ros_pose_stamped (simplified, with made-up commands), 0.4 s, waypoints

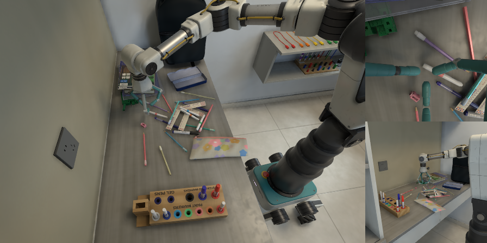R 664 -377 21, -1 0 -100, -80 60 1, 24, tips 0 -18 168, 16 9 167, -16 9 167. Base. Camera 622 250 697, -12 -60 -79, -97 23 -3
pose: {position: {x: 0.6641, y: -0.3771, z: 0.0207}, orientation: {x: 0.448, y: -0.894, z: -0.003, w: 0.003}}
gripper: {position: 0.0241}
thumb: {thumb_x: 0.0000, thumb_y: -0.0183, thumb_z: 0.1677}
index: {index_x: 0.0160, index_y: 0.0092, index_z: 0.1675}
middle: {middle_x: -0.0161, middle_y: 0.0095, middle_z: 0.1675}
base: {forward: 0.0000, left: 0.0000, turn_left: 0.000}

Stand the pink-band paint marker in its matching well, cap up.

pose: {position: {x: 0.6646, y: -0.3781, z: -0.0208}, orientation: {x: 0.452, y: -0.892, z: 0.000, w: 0.000}}
gripper: {position: 0.0252}
thumb: {thumb_x: 0.0000, thumb_y: -0.0181, thumb_z: 0.1676}
index: {index_x: 0.0157, index_y: 0.0093, index_z: 0.1674}
middle: {middle_x: -0.0157, middle_y: 0.0092, middle_z: 0.1672}
base: {forward: -0.0001, left: 0.0000, turn_left: 0.000}
